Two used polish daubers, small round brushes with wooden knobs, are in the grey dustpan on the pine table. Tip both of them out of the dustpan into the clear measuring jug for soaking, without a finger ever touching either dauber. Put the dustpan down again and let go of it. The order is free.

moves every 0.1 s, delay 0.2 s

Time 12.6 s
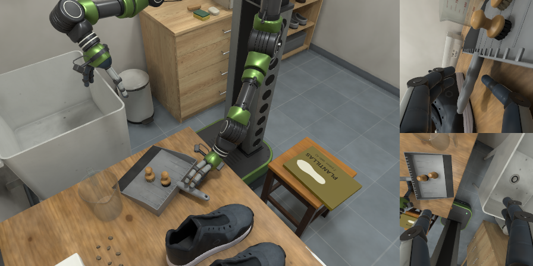C547 R426650442500600500411500546126t500425646i512574647m488574647e458604522 L494716390436526428503595532049t500537645i512471647m488470647e561637490

L500504500506494495500
L501502501503497497500t500498500
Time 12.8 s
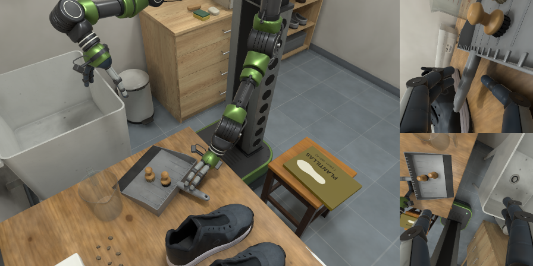C547 R425650442500600500411500546126t500425646i512574647m488574647e458604522 L494718389442535427507592539047t500534645i512470646m488470647e560637489

hold
hold
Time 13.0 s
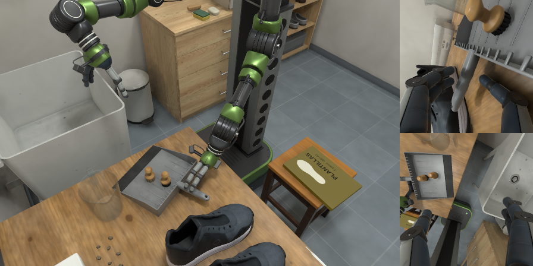C547 R425650442500600500411500546126t500425646i512574647m488574647e458604522 L494719389445539426508591542045t500532645i512470646m488470647e560637489

hold
hold
